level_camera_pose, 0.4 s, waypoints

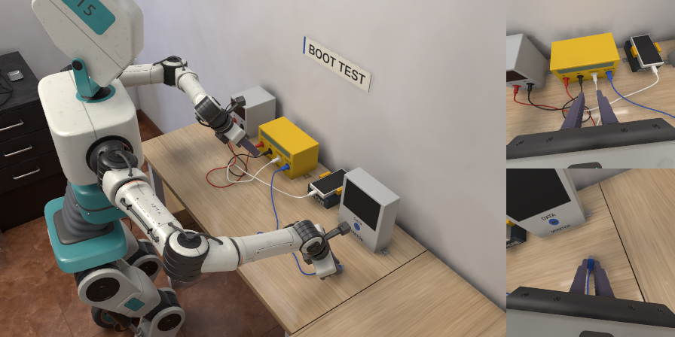R 222 1089 898, 40 85 35, 21 28 -93, 16. L -6 996 1310, 49 81 32, 55 0 -83, 30. Base. Camera 1109, 0 63 77, 100 0 0
R556772475540585535521528407016 L498749577549581532555500417030 B500500500

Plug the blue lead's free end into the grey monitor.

R555774475544588519523509403012
